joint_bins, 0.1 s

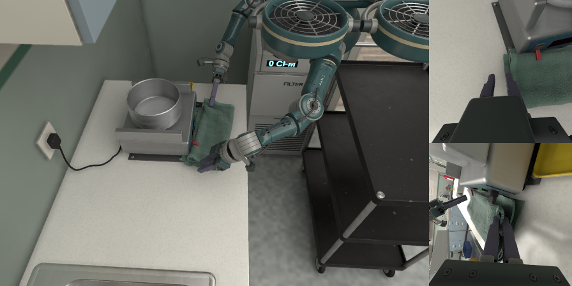R joints 90 -12 -137 59 -123 -16 128, 399 207 942, 18 85 -50, 14 -53 -84, 6. L joints 37 66 -15 47 90 -70 -46, 409 512 959, 59 -19 -79, -19 -98 9, 22. Torso joints 584. Camera 338 1072 1796, 4 -62 -79, -100 -5 0

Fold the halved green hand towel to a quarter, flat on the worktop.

128 128 128 128 128 128 128 22 142 122 124 108 123 125 118 71 128
